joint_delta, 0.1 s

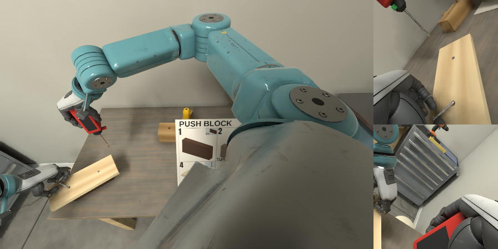R joints 97 46 -95 113 59 -59 52, 518 -137 278, 7 1 -100, 91 41 7, 29, tips -9 23 120, 24 62 124, 8 73 126. L joints 71 16 -85 54 101 -49 -51, 557 40 88, 0 0 -100, -23 97 0, 7, tips 18 -31 106, 18 -63 108, 6 -44 74. Torso joints 374. Base. Head -55 49. Camera 91 -64 627, 37 -54 -76, -82 -57 0

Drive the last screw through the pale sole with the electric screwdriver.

R501500500501501499500485t522547481i496476488m498480493 L496499501496500503496501t500500500i500500500m500500500
